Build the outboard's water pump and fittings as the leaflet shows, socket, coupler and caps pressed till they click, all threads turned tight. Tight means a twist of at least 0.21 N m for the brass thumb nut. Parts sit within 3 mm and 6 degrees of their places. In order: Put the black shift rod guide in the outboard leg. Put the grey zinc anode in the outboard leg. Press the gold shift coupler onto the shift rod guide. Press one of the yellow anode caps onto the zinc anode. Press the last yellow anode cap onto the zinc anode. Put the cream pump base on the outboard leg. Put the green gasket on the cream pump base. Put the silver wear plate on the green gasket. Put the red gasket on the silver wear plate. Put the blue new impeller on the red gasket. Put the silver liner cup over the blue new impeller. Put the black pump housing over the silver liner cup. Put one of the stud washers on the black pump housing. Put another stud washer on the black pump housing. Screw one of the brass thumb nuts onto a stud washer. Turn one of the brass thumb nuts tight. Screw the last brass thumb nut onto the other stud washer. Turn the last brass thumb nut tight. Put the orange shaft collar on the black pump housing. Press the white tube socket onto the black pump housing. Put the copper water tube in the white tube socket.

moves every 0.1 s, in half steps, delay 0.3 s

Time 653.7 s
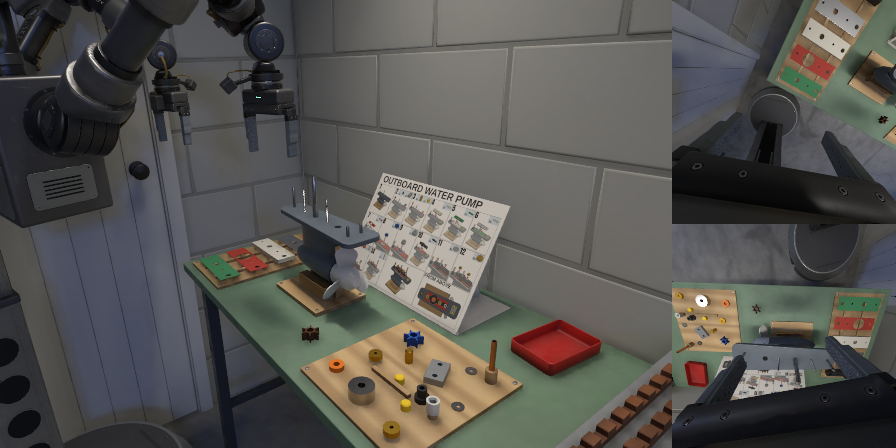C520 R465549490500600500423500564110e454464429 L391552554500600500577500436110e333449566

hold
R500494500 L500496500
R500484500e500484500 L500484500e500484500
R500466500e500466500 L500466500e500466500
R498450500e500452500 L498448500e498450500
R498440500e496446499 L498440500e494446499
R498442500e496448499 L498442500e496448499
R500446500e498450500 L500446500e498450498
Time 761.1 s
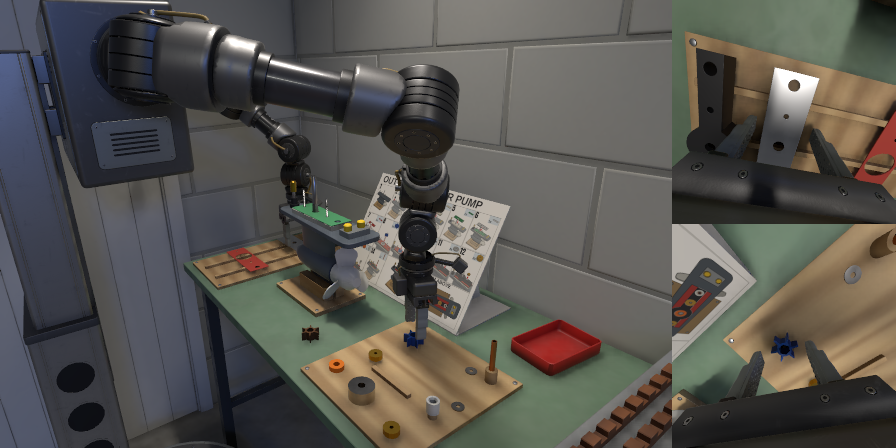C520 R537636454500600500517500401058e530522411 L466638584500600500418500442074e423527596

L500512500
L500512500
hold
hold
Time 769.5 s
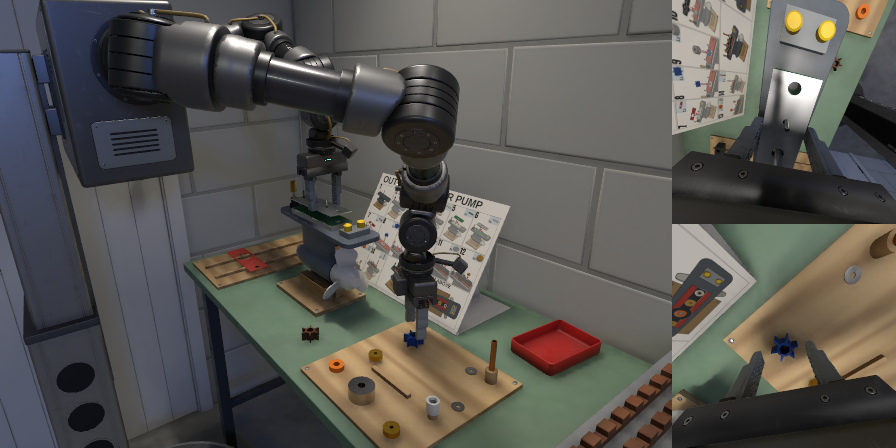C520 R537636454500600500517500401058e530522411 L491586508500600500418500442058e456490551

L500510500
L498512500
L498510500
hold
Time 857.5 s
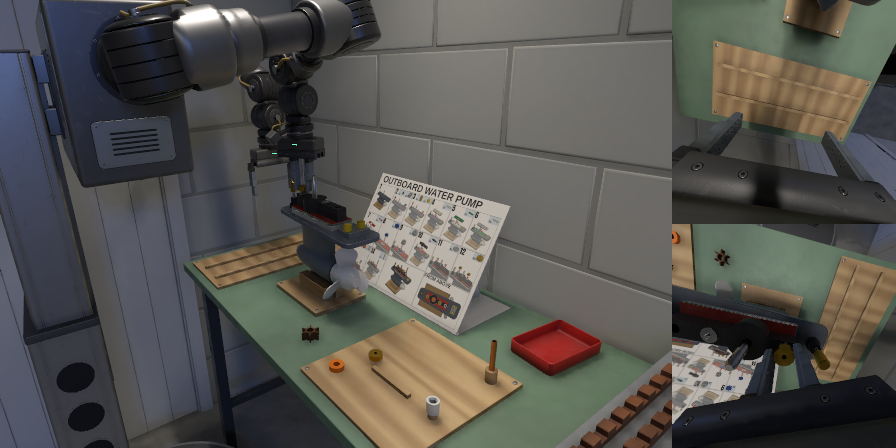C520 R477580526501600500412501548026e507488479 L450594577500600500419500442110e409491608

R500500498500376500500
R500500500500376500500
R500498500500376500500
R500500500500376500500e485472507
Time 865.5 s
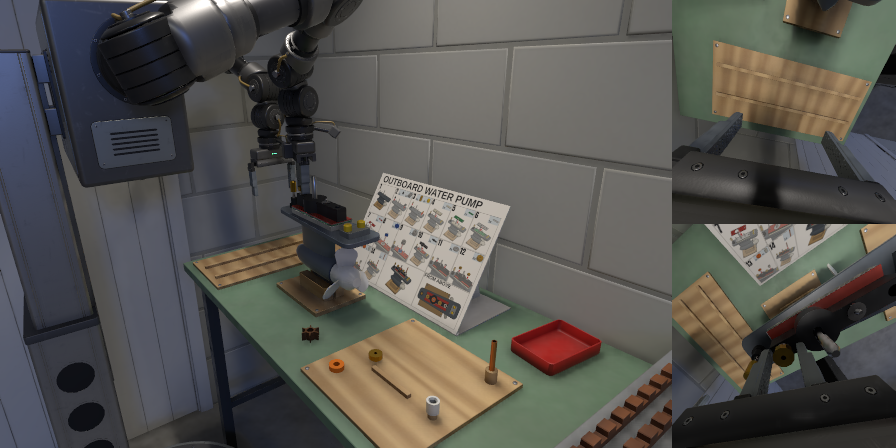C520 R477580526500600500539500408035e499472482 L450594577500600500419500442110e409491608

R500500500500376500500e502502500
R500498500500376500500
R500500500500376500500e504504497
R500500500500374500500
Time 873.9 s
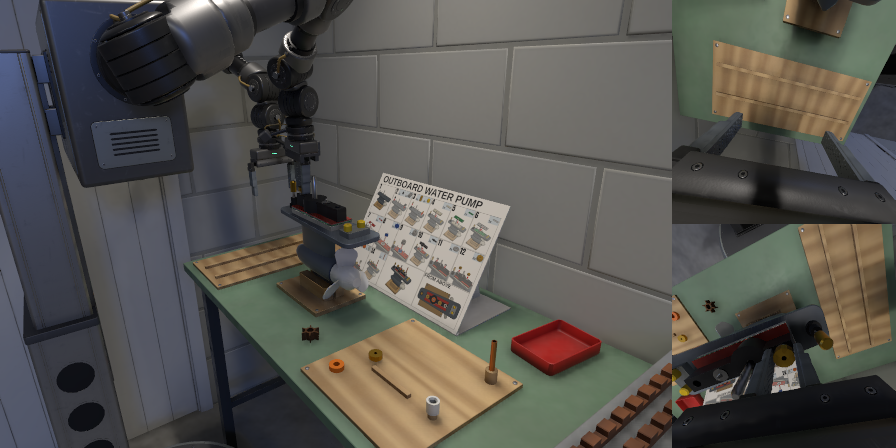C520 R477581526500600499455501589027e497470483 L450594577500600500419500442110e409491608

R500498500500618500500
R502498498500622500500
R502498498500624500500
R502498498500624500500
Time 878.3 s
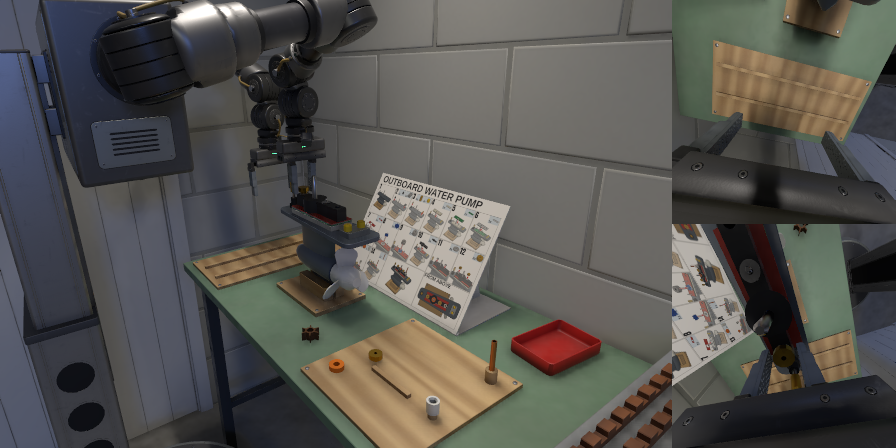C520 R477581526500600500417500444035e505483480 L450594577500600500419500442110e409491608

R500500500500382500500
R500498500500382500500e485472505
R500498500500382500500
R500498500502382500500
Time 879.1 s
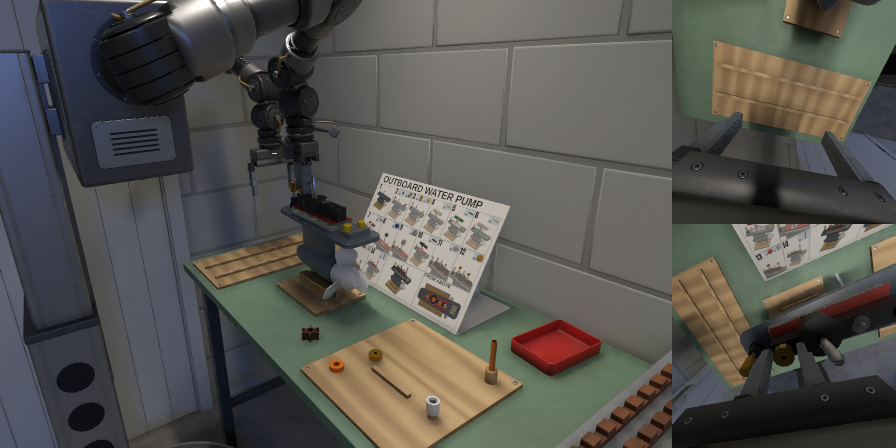C520 R477581526500600500554500416035e499473482 L450594577500600500419500442110e409491608

R500500500500382500500e506506497
R500498500500382498500
R500500500500382500500e506506497
R500500500500382500500
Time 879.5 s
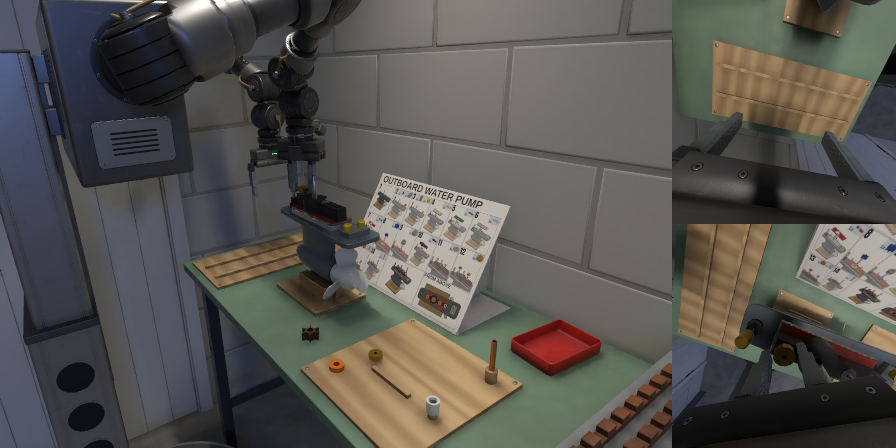C520 R477581526500600500597500477035e499472482 L450594577500600500419500442110e409491608

R500500498500382500500e506504497
R500498500502386500483
R500500498500418500500e502502500
R500500500500458500500
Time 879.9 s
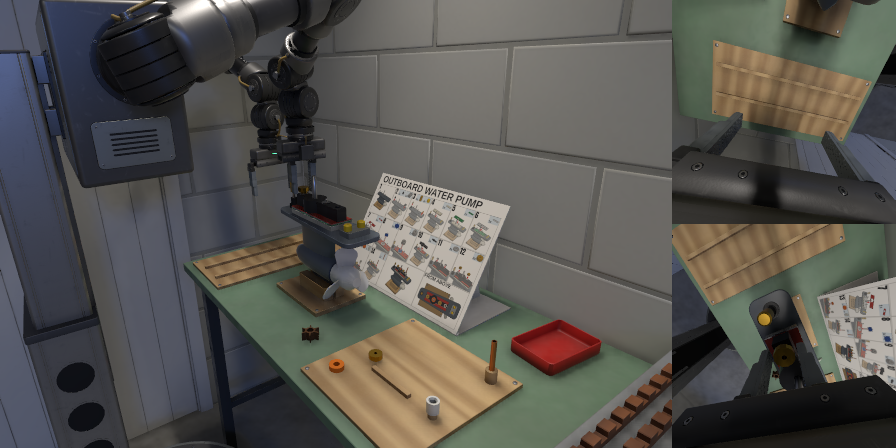C520 R477581526500600499586500551035e499473482 L450594577500600500419500442110e409491608

R500500498500492500500
R500500498500516500500
R500500498500554500500
R500500498500590500500
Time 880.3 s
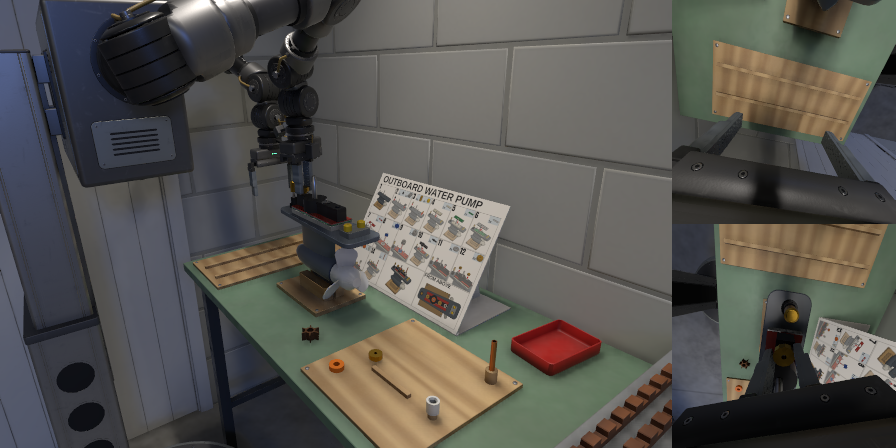C520 R477581526500600500553500585027e499472482 L450594577500600500419500442110e409491608

R498500498500612502500
R500500498500618502500
R500500500500620502500e517526493
R500500500500620500500
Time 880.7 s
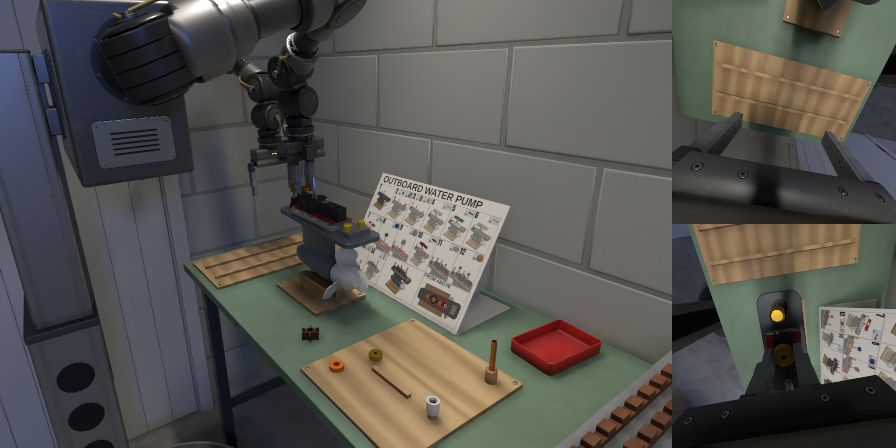C520 R477581526500600500581500558026e501474481 L450594577500600500419500442110e409491608

R500500500500618500500
R500500500500618502500
R500500500500618502500
R500500500500618502500e511522494
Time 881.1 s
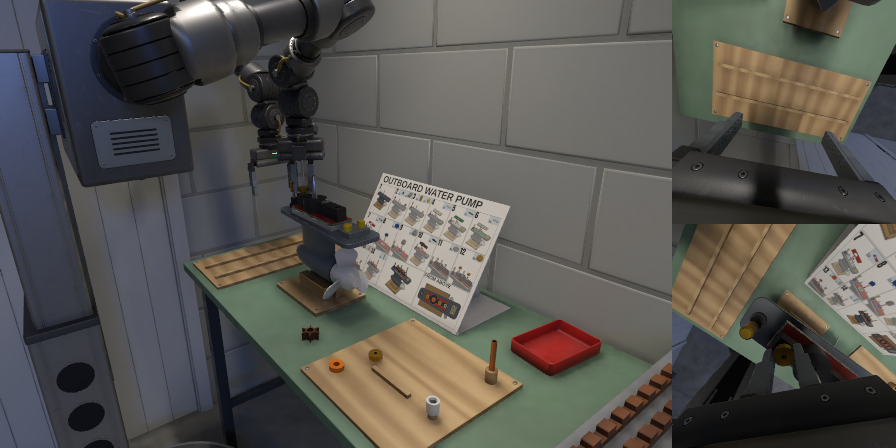C520 R477581526500600500599500484026e504479480 L450594577500600500419500442110e409491608

R500502498500618502500
R500502498500620500500
R500502498500618500500e506510497
R500500498500612502500e500500500
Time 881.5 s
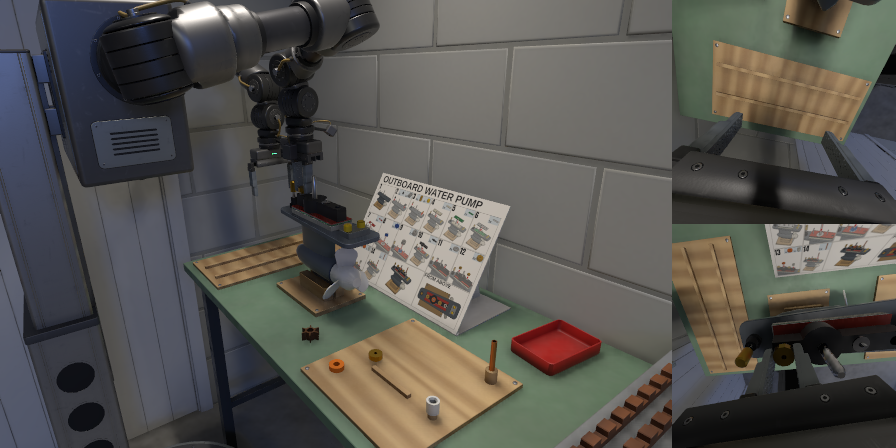C520 R477581526500600500552500415026e506485479 L450594577500600500419500442110e409491608

R500500498500576502500
hold
R500500498500508500500
hold
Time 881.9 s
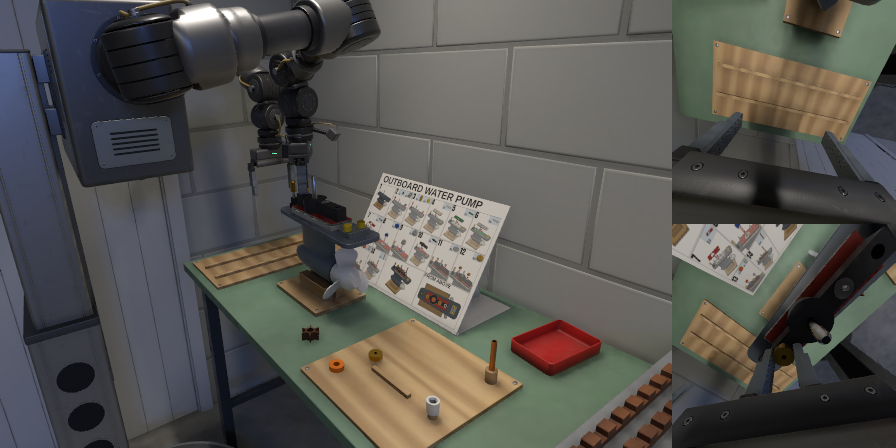C520 R477581526500600500490500400026e507487479 L450594577500600500419500442110e409491608

hold
hold
R502500498500528500500
R502500498500556500500e504506497
R502500498500576500500e498494500
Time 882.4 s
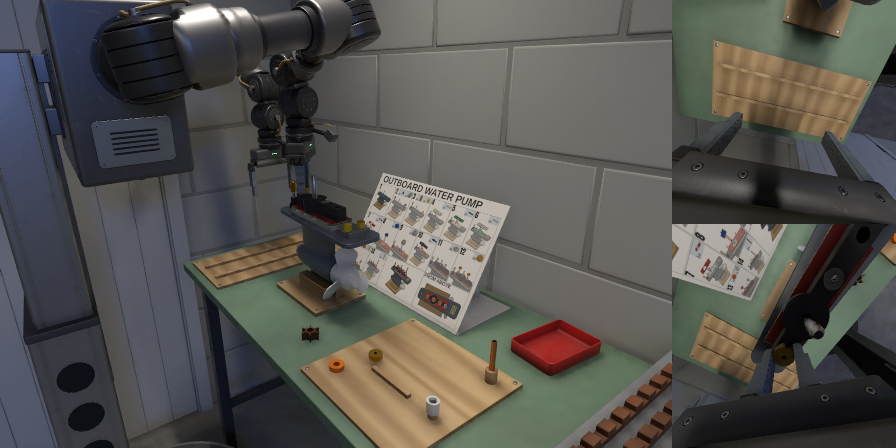C520 R477581526500600500483500402026e507487479 L450594577500600500419500442110e409491608

R500500498500578500500
R500500498500578500500e500500500
R500500498500580500500
R500500498500580500500e496494503
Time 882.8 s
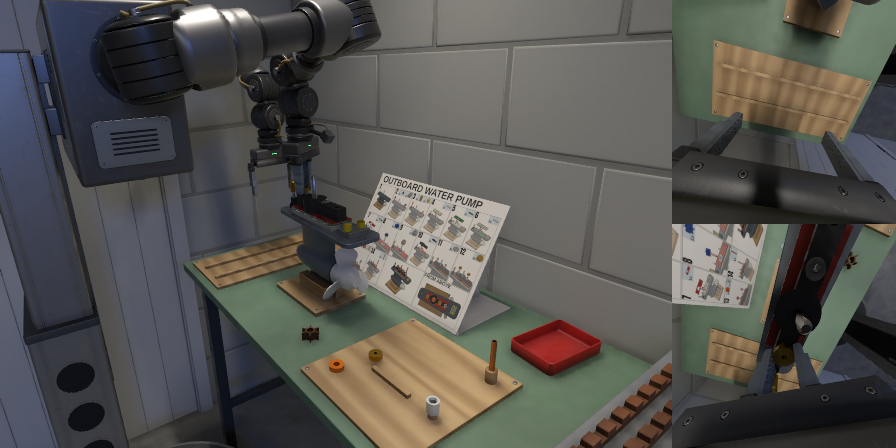C520 R477581526500600500456500410026e507487479 L450594577500600500419500442110e409491608

R500500498500574500500
R500500498500552500500
Re500500500
hold
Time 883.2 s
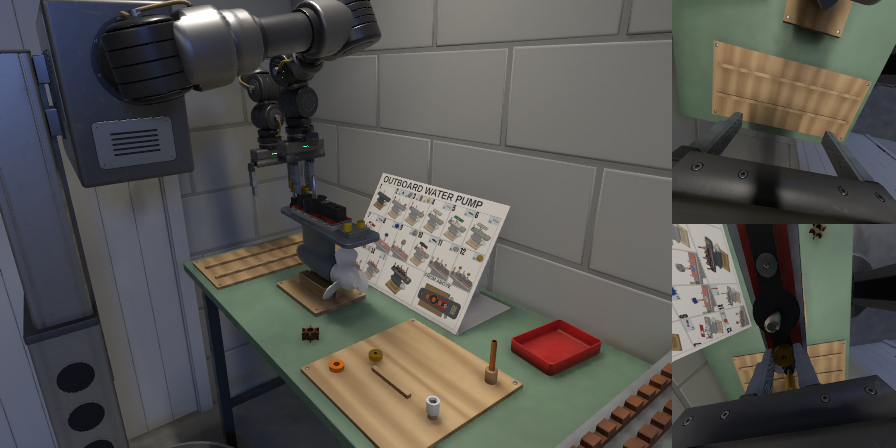C520 R477581526501600500418501443026e507487479 L450594577500600500419500442110e409491608

hold
hold
R500500500500502502513
hold
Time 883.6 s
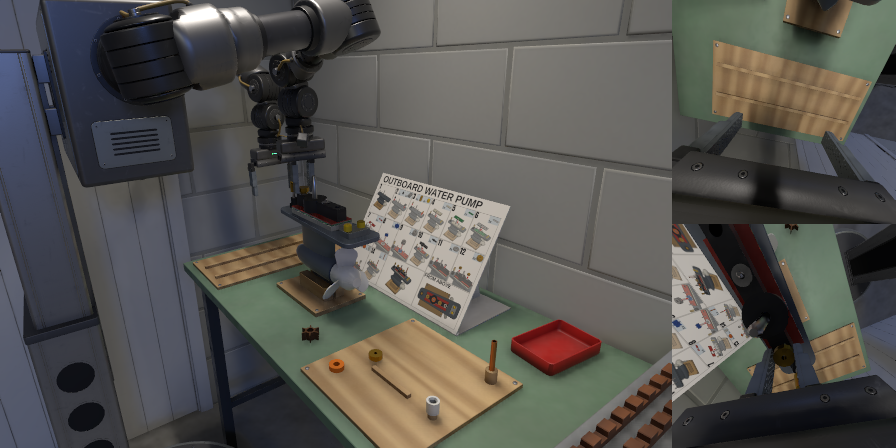C520 R477581526501600500408501462026e507487479 L450594577500600500419500442110e409491608

hold
R500498500500500500500
R500492500
R500484500
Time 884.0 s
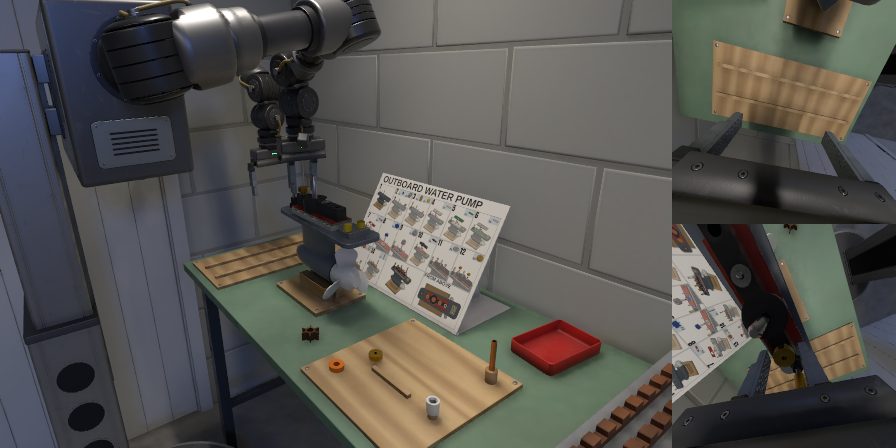C520 R477581526500600500407500463039e507487479 L450594577500600500419500442110e409491608

R498466500
R500448498
R501434496500494500500
R503432493500486500500e495442485
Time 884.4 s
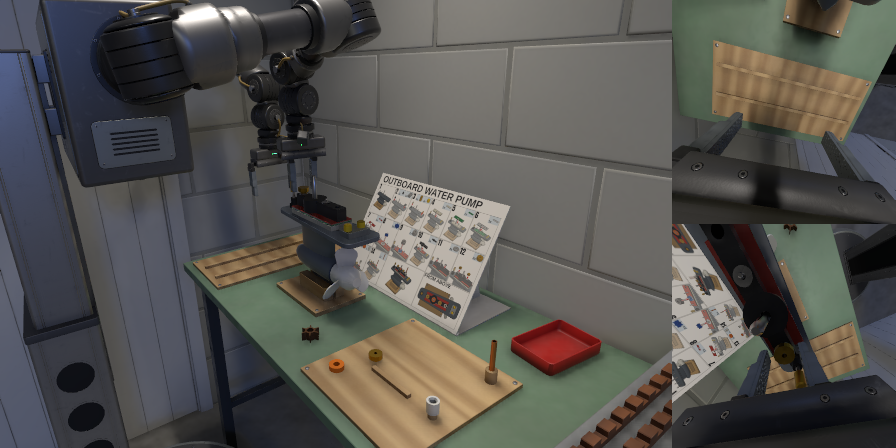C520 R477579526500600500407500463039e507486478 L450594577500600500419500442110e409491608

R509434480500474500500e494424475
R517438460500466500500e505422457
R526448439500458500500e518436440
R531464425500456500500
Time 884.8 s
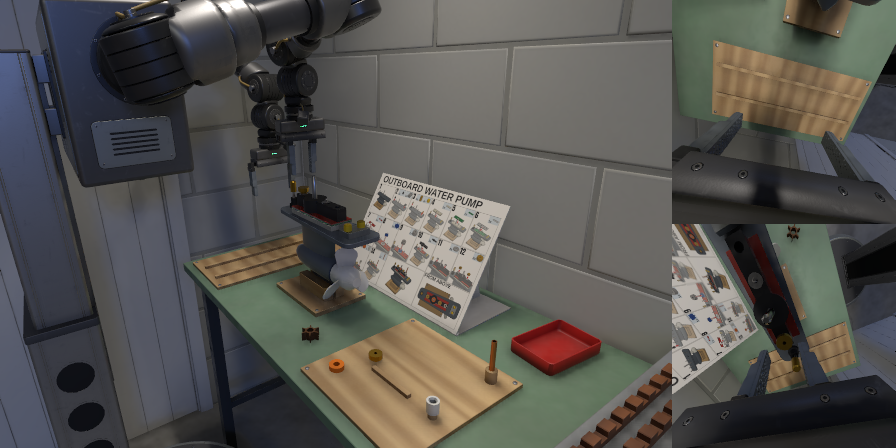C520 R477567525500600500410500457039e507478476 L450594577500600500419500442110e409491608

R536482418500456500500
R538496416500458500500
R538508418498458500500
R536514418498456500500
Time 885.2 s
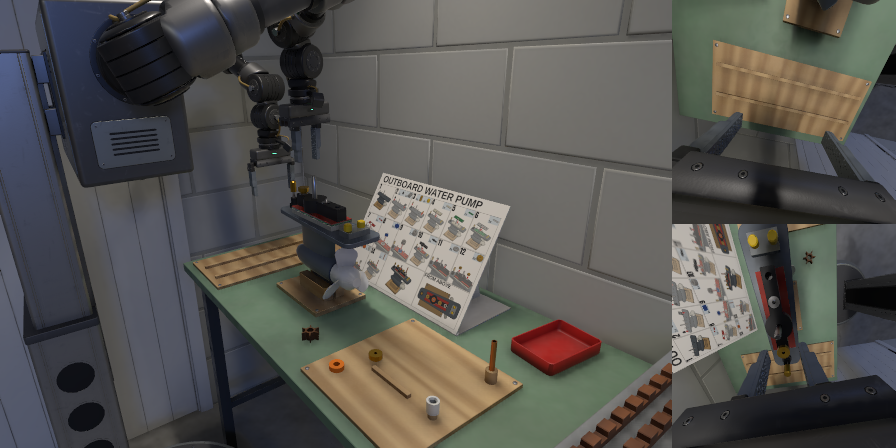C520 R482558514500600501424501435039e510466466 L450594577500600500419500442110e409491608

R536520418498456500505
R534524419500456500500e532508427
R536530418500458500500
R535534421500458500500
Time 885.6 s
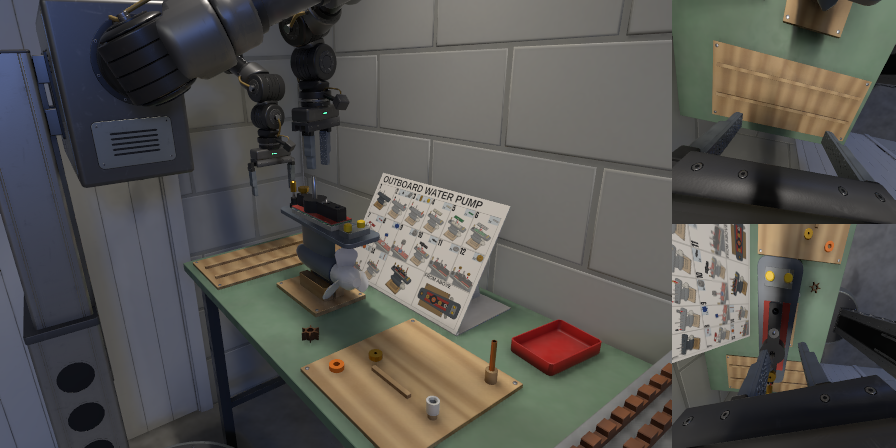C520 R489560499500600500445500416039e517465452 L450594577500600500419500442110e409491608

R533540423500458500500
R532542427500458498500
R532546429500456498500
R532550429500456498500
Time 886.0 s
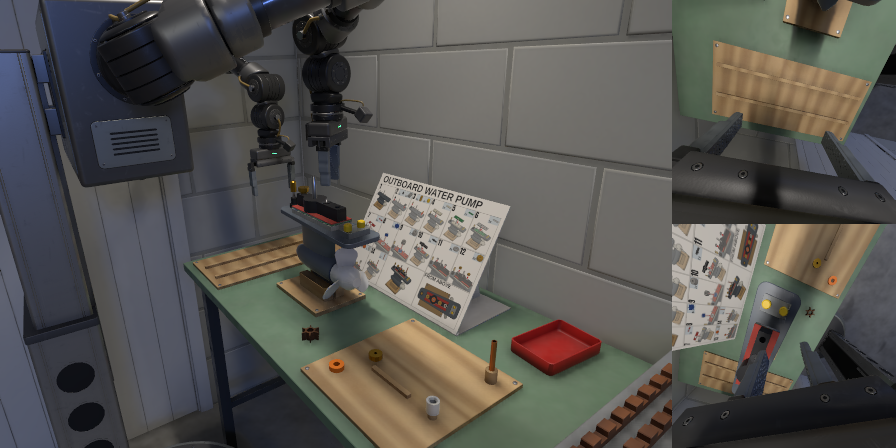C520 R496566483500600501471500404044e524468438 L450594577500600500419500442110e409491608

R531554432500458500500e517540434
R529556434500458500500
R528558438500458500500
R526562441500456498500
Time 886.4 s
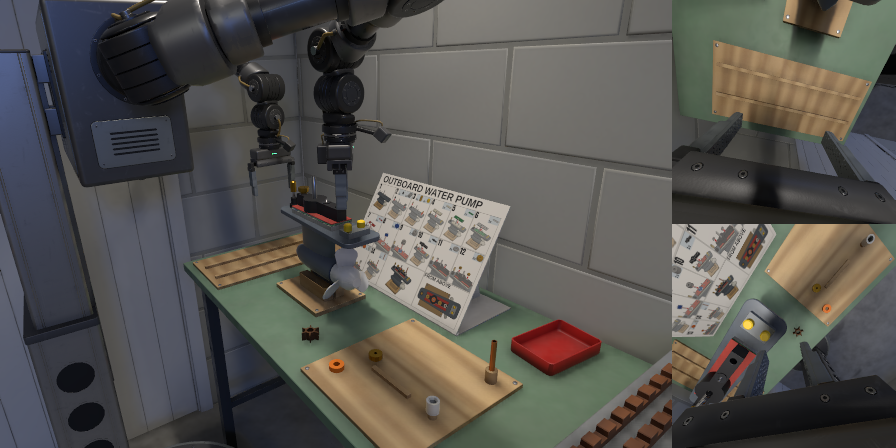C520 R502575470500600501499501400044e528475425 L450594577500600500419500442110e409491608

R526568443500456498500
R525570445500456498500e505574438
R524572449500456500500
R520576454500456500500
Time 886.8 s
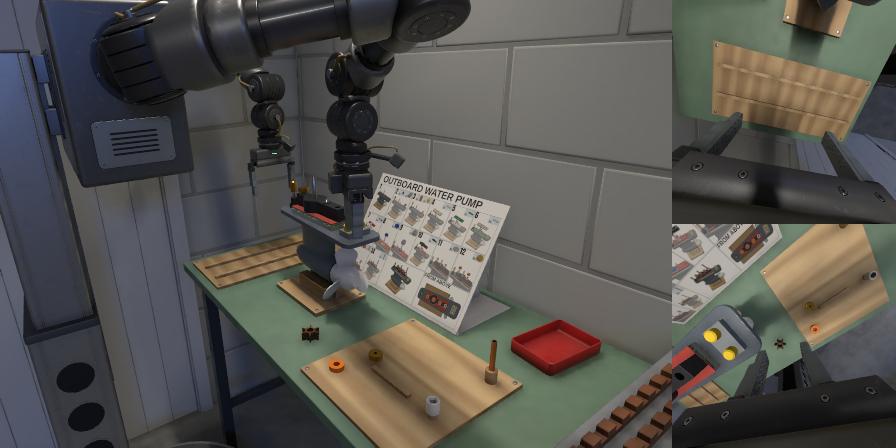C520 R508586459500600501527501404044e531484413 L450594577500600500419500442110e409491608

R519578458500456498500
R516582463500458498500e495568460
R514582467500458498500e492570465
R513584471500458500500
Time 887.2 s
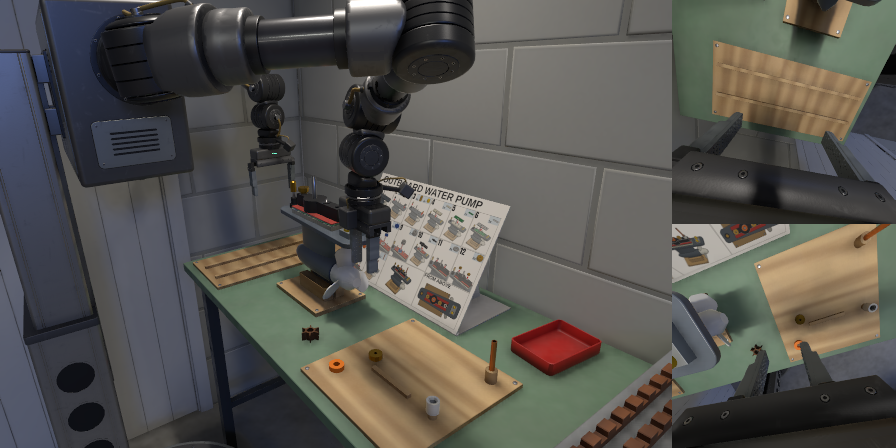C520 R512600449499600500553501415044e531497402 L450594577500600500419500442110e409491608

R510584476500456500500
R507588483500456500500
R506586487502458500500
R503580493502462500500e487562498
